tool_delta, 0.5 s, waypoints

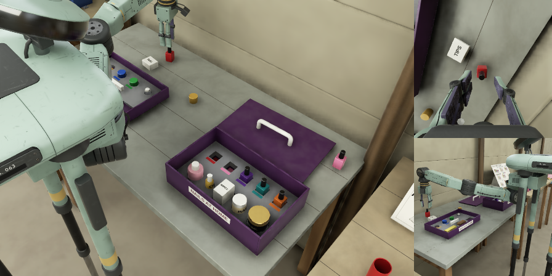R -139 815 1337, -1 100 0, 32 0 95, 46. Base. Camera 914, 1 71 70, 100 -1 0

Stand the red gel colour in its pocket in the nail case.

R499497554500500504491 B500500500
